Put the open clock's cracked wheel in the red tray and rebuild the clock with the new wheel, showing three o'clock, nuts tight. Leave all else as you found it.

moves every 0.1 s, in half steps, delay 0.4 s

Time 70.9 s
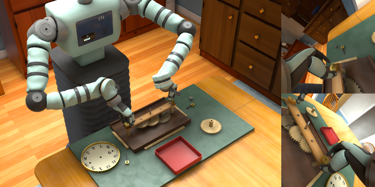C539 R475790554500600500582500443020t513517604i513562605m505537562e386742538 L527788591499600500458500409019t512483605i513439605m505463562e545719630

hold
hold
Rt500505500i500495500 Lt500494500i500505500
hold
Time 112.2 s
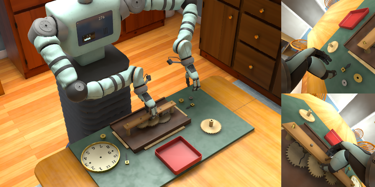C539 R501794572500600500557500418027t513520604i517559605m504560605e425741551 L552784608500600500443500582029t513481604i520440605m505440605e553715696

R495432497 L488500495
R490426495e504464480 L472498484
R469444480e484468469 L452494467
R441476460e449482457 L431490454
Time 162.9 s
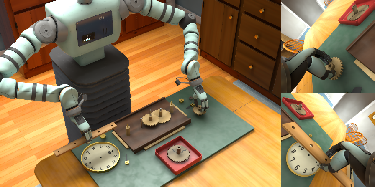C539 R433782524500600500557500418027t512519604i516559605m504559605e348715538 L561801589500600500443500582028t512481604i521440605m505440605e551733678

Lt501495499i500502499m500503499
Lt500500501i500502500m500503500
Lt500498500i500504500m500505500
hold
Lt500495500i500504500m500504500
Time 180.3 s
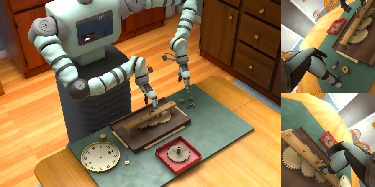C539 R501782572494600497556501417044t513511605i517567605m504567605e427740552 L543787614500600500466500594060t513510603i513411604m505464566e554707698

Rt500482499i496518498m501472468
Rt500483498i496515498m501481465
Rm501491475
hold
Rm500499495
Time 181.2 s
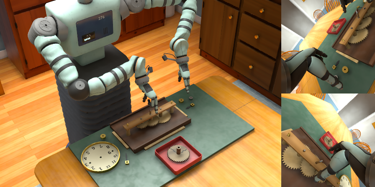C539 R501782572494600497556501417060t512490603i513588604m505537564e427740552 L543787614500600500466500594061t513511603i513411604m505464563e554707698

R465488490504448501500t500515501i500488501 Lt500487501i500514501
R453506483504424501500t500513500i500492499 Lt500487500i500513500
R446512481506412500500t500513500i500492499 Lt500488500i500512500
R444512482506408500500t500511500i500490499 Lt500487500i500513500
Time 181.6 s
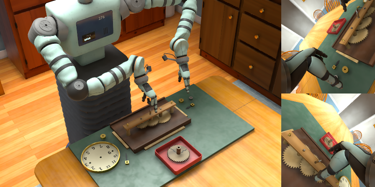C539 R500779572494600497561501421053t513495604i513583606m505537562e426739550 L543787614500600500466500594056t513508604i513414605m505464563e554707698

R445512484506406500500t500504500i500489500 Lt500497500i500502500
R445514484506406500500t500502500i500495500 Lt501494500i501505500m500500498
R444514482506406500500t500502500i500496500 L498508501500504500500t500498500i500503500m501500500
R446512481506408500500i500497500 L495516497500512500500t500497500
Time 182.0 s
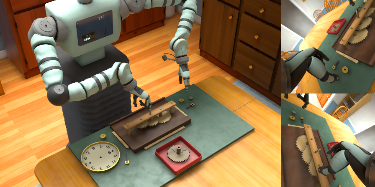C539 R490780568495600498595504468029t513512604i513571605m505537562e409735538 L543787614500600500466500594032t513492604i512431605m505464563e554707698

R445512479504410501500t500501500i500498500 L492526496499520498500t499500500i500501500m500500501
R445514479504408501500t500502500i500497500 L492534496499524498500t500495499i500505499m500500499
R446516481506406500500t500501500i499500500 L491538497500524500500t500498500i500501500m499500500
R445518484506406500500i500501500 L491540497500524500500t500497500i500503500
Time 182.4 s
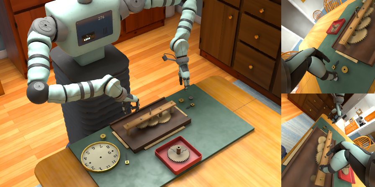C539 R478783564496600498592505539021t513516604i513563605m505537562e393725531 L543788614500600500468500595023t513486605i513437605m505464562e554707698

R445522484504406499500i500501500 L495536497500516500500t500499500i500498500
R445526484502406499500 L497528499500506500500i500499500
R445530484503406501500 L496518501
R445532484501406502500 Lt500501500
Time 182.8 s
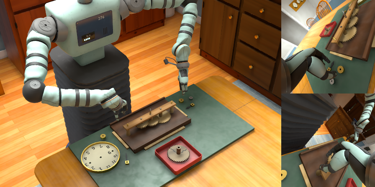C539 R466785560498600499545502589019t513517604i513561605m505536562e390722530 L541795613500600500486500599019t513483604i513440605m505464562e554711696

R447534483500410500500
R452534486500418500500
R465536490500444500500
R482536495500472500500
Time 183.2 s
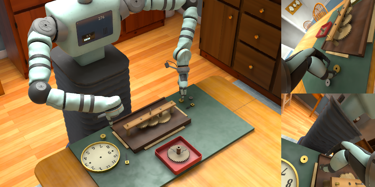C539 R454791556500600500475500597019t513517604i513562605m505536562e394725531 L541800613500600500491500600019t513482604i513439605m505464562e554715694

R493522498499488503500
R498508501
hold
hold
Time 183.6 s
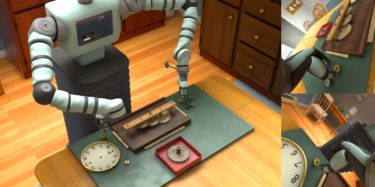C539 R446798553501600501431500573019t513517604i513562605m505536562e398728532 L541800613500600500491500600019t513483604i513439605m505464562e554715694

hold
R497518497 L498518501
R498534494 L498534501
R499538496 L498536501
R499532498499500498500 L496532501
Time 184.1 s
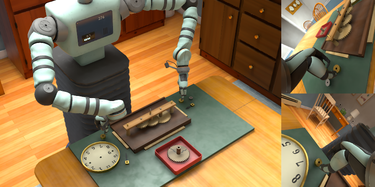C539 R446800553499600500429500570019t513517604i513562605m505536562e399729533 L541800613500600500491500600019t513483604i513439605m505464562e554715694

R498520501 L497520503
hold
hold
hold
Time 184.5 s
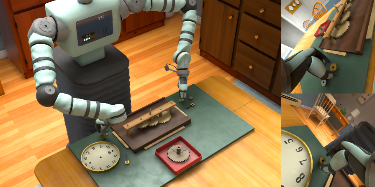C539 R446806553499600500429499570019t513517604i513562605m505536562e400733535 L541806612500600500491500600019t513483604i513439605m505464562e553719693

Rt500503500i500497500 Lt500498500i500502500
Rt500505500i500495500 Lt500495500i500504500
Ri500495500 Li500504500
Rt500504500i500495500 L498502501t500496500i500504500
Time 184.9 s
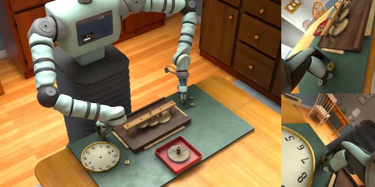C539 R446808553500600500429500571019t513517604i513562605m505536562e400734536 L541808613500600500491500600019t513483604i513439605m505464562e553721693

Rt500501500i500499500 Lt500496500i500504500
Rt500505499i500495499m500500499 Li499500500
Rt501510497i501490497m500500497 Lt500498499i500503499
Rt501512497i502488497 Lt500494498i501508498m500500498
Rm500500497 Lt501490497i502512497m501500497
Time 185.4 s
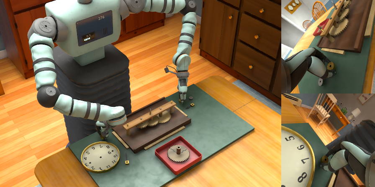C539 R446808553500600500429500570013t513521605i513558606m505536562e400734536 L541808613500600500491500600013t513479604i513442605m505464562e553721693

Rt500511497i501488497m500500497
R498500501 L498498501t501489497i501511497m500500497
R498490501t501512497m500500497 L498488501
R498478501 L498476501m500500497e509466495
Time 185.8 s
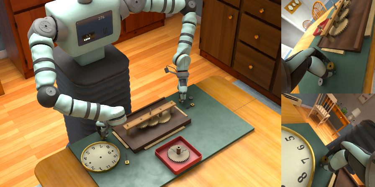C539 R446808553500600500429500570011t513523604i513556605m505537560e400734536 L541808613500600500491500600012t513478604i513443605m505464562e553721693

R498458501 L498456501e511450496
R500442500500496500500m500500498 L495436497500496500500e508446506
R513436500500476500500 L483426480500476500500m500500497
R528436502500452500500 L474426462502454499500
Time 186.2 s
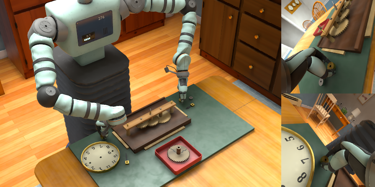C539 R446807553500600500429500570011t513523604i512556605m505537557e400734535 L541807613500600500491500600011t513477604i513444605m505464558e553720693

R542450501500430500500m500501499 L462434445502432499500
R551462501501414502500 L456444432500414500500
R553468502501410502500 L455466428500408500500m500499499e494584374
R553470502500410500500 L456490434499416498500e478582362
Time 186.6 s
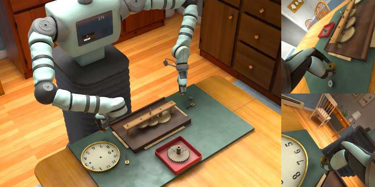C539 R447795552500600500424501564011t513523604i512556605m505537554e401726532 L540794611500600500482500598011t513477604i513444605m506464556e554712694

R553478502499408498500e557468522 L467510456499446496500
R551486503499410498500e548470521 L481524479499476498500
R550492505497414499500e533488517 L490520495
R545502505499422498500e518506511
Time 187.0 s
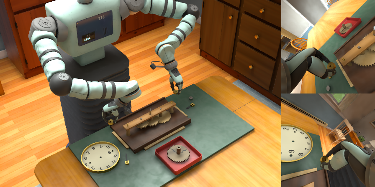C539 R458785553500600500400500508011t513523604i512556605m505538553e417718535 L531782597499600501429499571011t513477604i513444605m505463553e555725676

R530516501500448500500e509512508
R513528500499476498500e502518506
R502522499499492498500
L498502501
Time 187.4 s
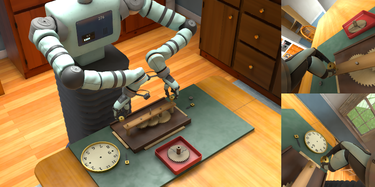C539 R470781553500600500418500442011t513523604i512556605m505538553e427714539 L527785591500600500414500550011t513477604i513444605m505463553e550735663

hold
hold
Rt500511497
hold
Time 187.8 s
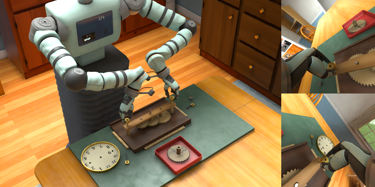C539 R475785553499600500436500423011t513523604i512556605m505538553e428719541 L527785591500600500414500550011t513477604i513444605m505463553e550735663

hold
Re494508500
Re485530500
Re482542503
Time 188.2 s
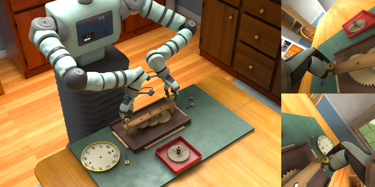C539 R475784554500600500436500424011t513523604i512556605m505538553e428719541 L527785591500600500414500550011t513477604i513444605m505463553e550735663

Re483540507
Re488530508
Lt500489497
hold
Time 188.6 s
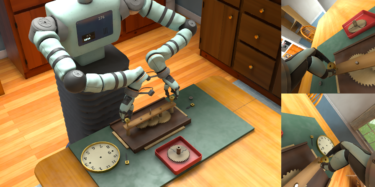C539 R475784553500600500435500424011t513523604i512556605m505538553e427722541 L527785591500600500414500550011t513477604i513444605m505463553e550735663

hold
hold
R498504501 L498504501
R499506503 L497506499
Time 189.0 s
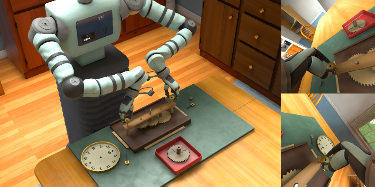C539 R475785553500600500435500424011t513523604i512556605m505538553e424730543 L527785591500600500414500550011t513477604i513444605m505463553e550735663

R499508503 L497508499
R498510501e501496497 L498510501
R499512498e501494497 L498512501
R497512499e501494497 L498510501
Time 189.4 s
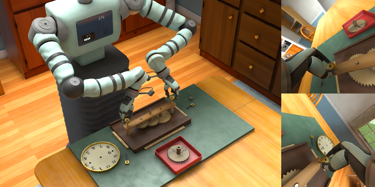C539 R475785553500600500435500424011t513523604i512556605m505538553e424730543 L527785591500600500414500550011t512477604i513444605m505463553e550735663

R498510501e501494497 L498510501
R498510501e502496499 L498512501
R498510501e502494499 L498510501
R498510501e501494497 L496510501
